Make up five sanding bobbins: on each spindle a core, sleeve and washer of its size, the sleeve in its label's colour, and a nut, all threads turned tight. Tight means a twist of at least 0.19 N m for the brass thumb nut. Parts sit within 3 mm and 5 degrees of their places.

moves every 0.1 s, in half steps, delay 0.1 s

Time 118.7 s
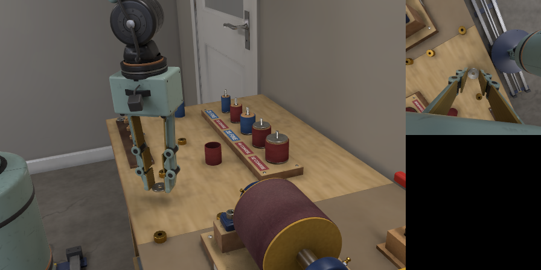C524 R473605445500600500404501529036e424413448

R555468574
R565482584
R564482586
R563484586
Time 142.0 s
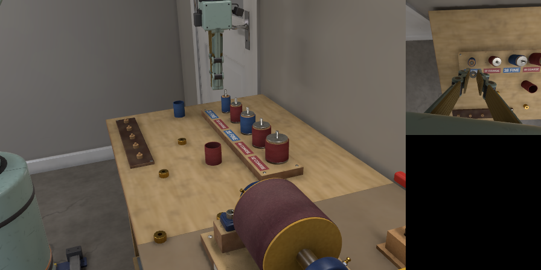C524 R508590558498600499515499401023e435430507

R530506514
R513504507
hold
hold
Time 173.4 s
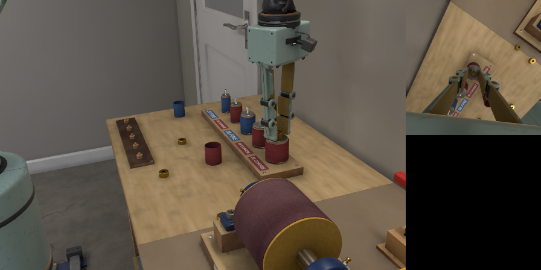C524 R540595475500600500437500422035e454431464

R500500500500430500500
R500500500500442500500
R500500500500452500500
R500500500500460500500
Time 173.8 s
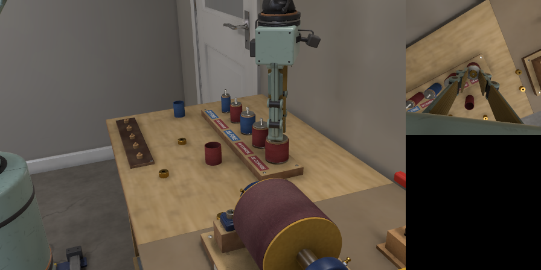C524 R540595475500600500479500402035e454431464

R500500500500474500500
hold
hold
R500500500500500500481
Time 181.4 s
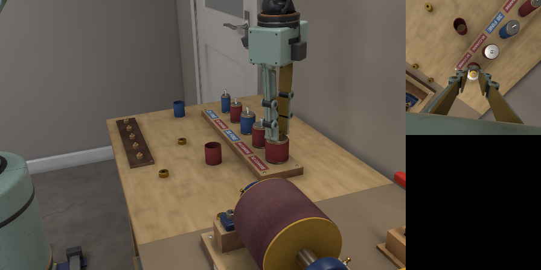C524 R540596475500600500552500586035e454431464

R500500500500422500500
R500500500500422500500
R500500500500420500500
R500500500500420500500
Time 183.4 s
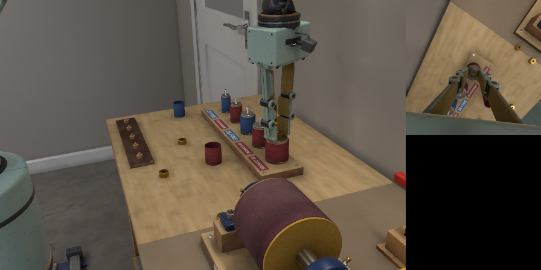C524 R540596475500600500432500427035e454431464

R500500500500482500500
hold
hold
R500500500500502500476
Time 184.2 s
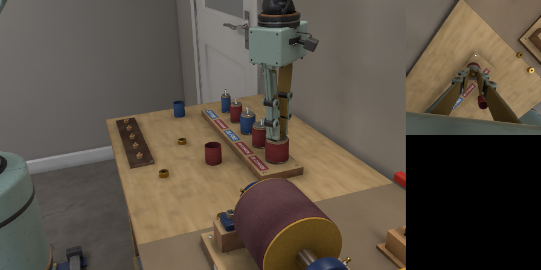C524 R540596475500600500437500422024e454431464

R500500500500522500500
R500500500500542500500
R500500500500560500500
R500500500500574500500
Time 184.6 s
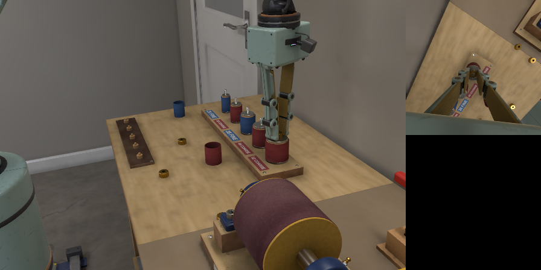C524 R540596475500600500417500444024e454431464

R500500500500580500500
R500500500500580500500
R500500500500580500500
R500500500500582500500
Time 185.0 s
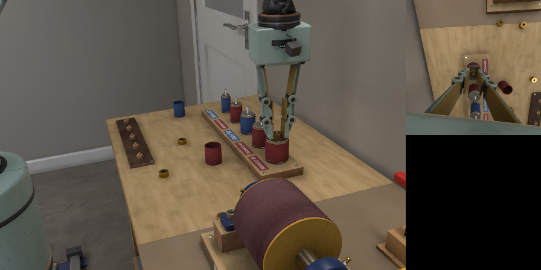C524 R540596475500600500400500502024e454431464

R500500500500582500500
R500500500500578500500
R500500500500564500500
R500500500500550500500
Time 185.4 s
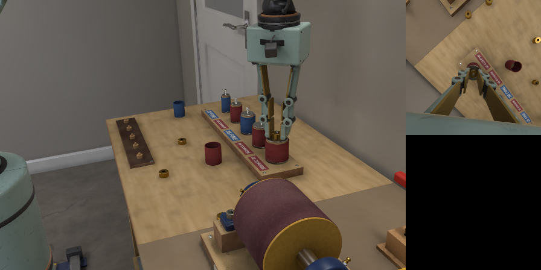C524 R540596475500600500417500556024e454431464

R500500500500544500500
R500500500500544500500
R500500500500546500500
R500500500500546500500
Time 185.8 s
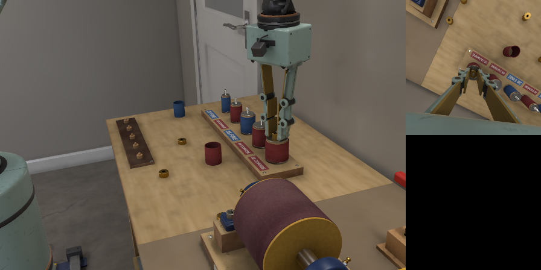C524 R540596475500600500441500581024e454431464

R500500500500544500500
R500500500500544500500
R500500500500546500500
R500500500500546500500
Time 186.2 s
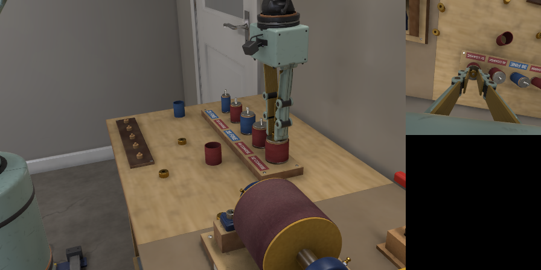C524 R540596475500600500471500596024e454431464

R502500500500544500500
R500500500500542500500
R500500500500542500500
R500500500500542500500
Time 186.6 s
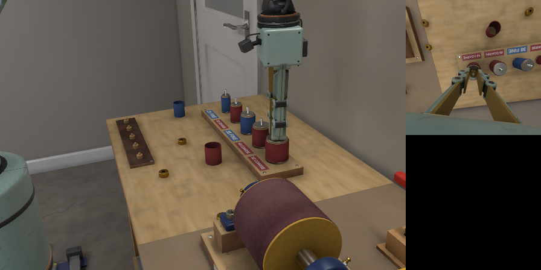C524 R540596475500600500504500600024e454431464

R500500500500540500500
R500500500500534500500
R500500500500520500500
hold
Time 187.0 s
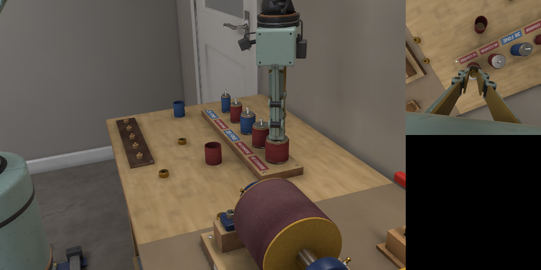C524 R540596475500600500527500596024e454431464

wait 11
R500500500500500500517
hold
hold
hold
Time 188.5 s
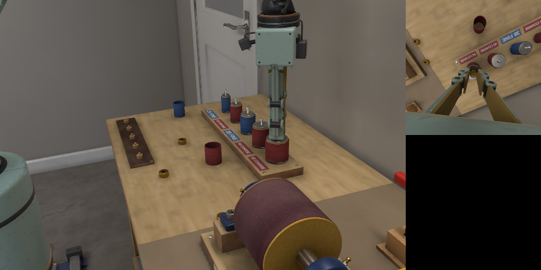C524 R540596475500600500527500596034e454431464

hold
hold
R500496500
R498478498
R498462491500498500500
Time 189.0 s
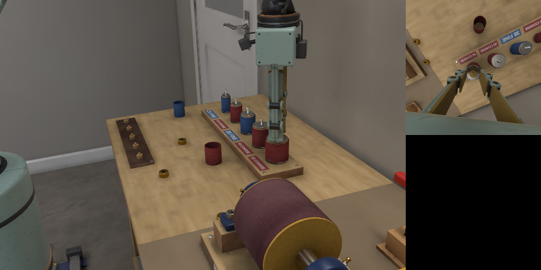C524 R540595475500600500527500596041e453430464

R494462480500486500500
R492478470500472500500
R490492467500466502500
R494500470500466502500
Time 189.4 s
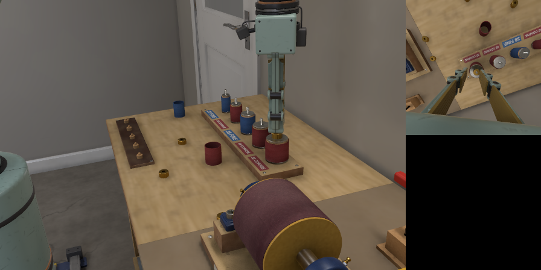C524 R538588470501600500513500599041e449427461

R493504474500464500500
R493504472500464500500
R493504472500466500500
R493506474498466502500
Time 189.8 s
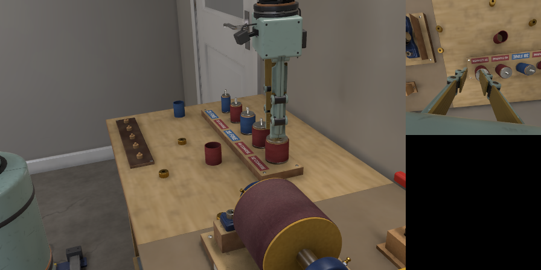C524 R537589464500600501486499599041e448427457

R491506474498464500500
R493508474500464500500
R491508472500464500500
R493508474498464500500
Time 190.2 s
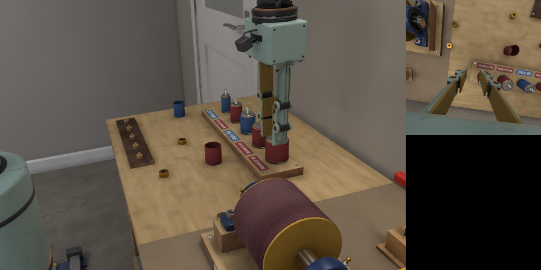C524 R535591458500600501459499591041e448426454

R493506474498466500500
R493508474498466500500
R493510474500466502500
R493508474500464502500
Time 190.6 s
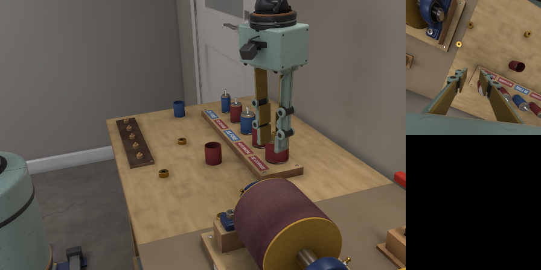C524 R534593452500600500436500577041e448427452

R493506472498464500500
R491506474498466500500
R493508474500466500500
R495510475500464500500
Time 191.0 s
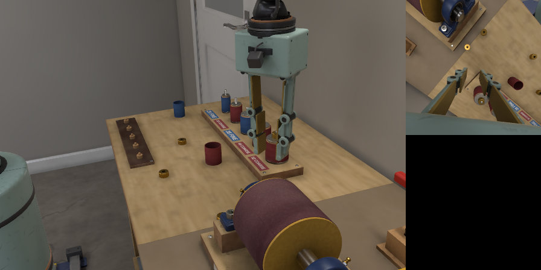C524 R532594446500600500417500556041e449427448

R493508474500464500500
R491506474498466500500
R491508474498466500500
R493508474498464500500
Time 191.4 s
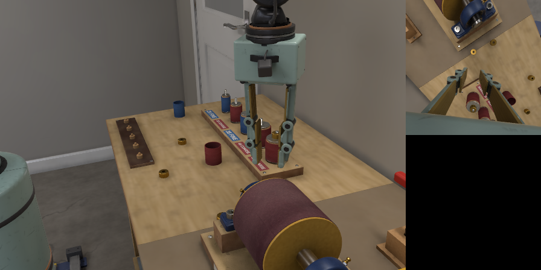C524 R531596440500600500405500532041e449427445

R495508473500464500500
R493508474500466500500
R493508474498466500500
R491508472498466500500
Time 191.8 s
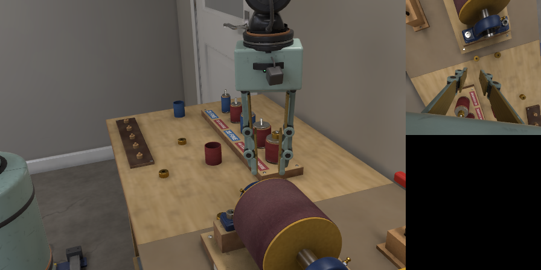C524 R529598435500600501400500505041e449427442

R489510463500470502500
R489512461500478502500
R491510472498490500500
R493506482498498500500
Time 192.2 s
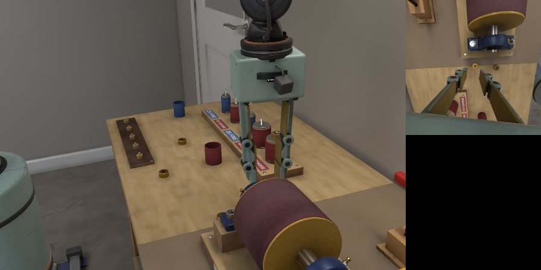C524 R527600427500600501401500484041e449428438

hold
hold
hold
hold
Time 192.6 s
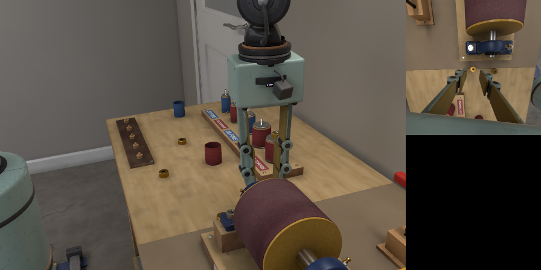C524 R527600426500600500401500484041e449428438

hold
R500516500
R500532500
R500548500
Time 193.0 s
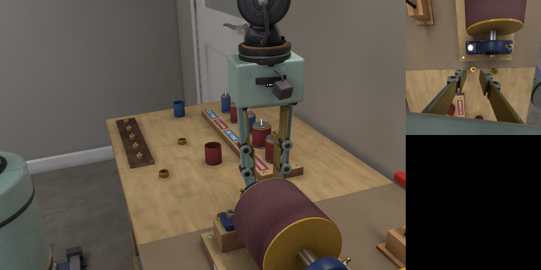C524 R527603426500600500401500484041e452430437

R500552500
R502550498
R500538500
R498522500
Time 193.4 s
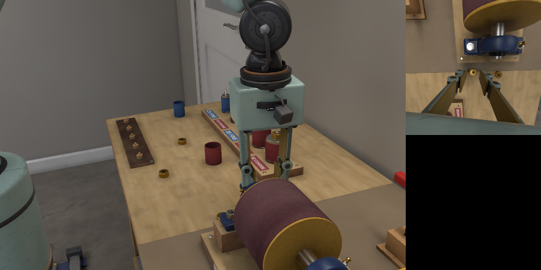C524 R527614425499600500401499484041e458435436

R500512500
R500504500
hold
hold
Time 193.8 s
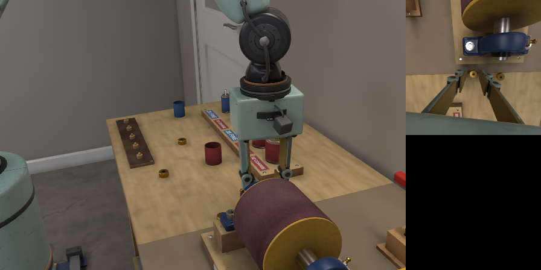C524 R527616426500600500401500484041e459435436

R500500500
R500500500500500500475
hold
hold
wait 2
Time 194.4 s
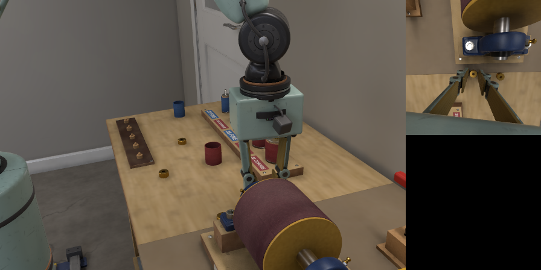C524 R527616426500600500401500484024e459435436

hold
R500498500
R500480500
R500460502
R501440516500496500500
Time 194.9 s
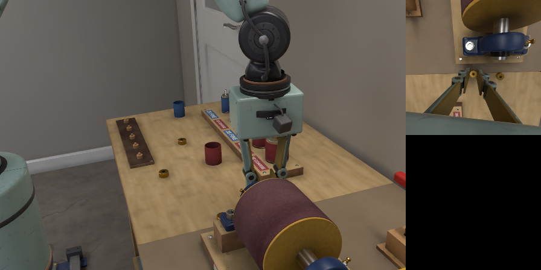C524 R527613426500600500401500484024e456433437

R505434536500492500500
R504442560500482502500
R507460577500472502500
R510472585502466500500
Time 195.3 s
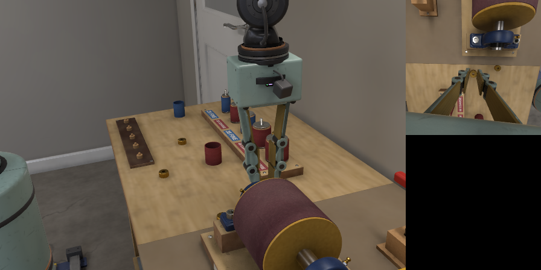C524 R528600435500600499403500474024e449427445

R509474587502466500500
R509474587504466501500
R509474587504466501500
R509476587504466501500
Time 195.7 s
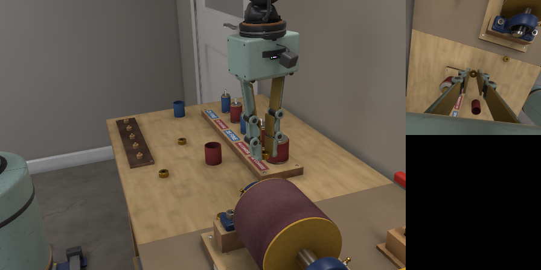C524 R529594454500600499413499450024e446425455

R507478587504464501500
R509482587502464500500
R509488589502466500500
R509494589504466501500
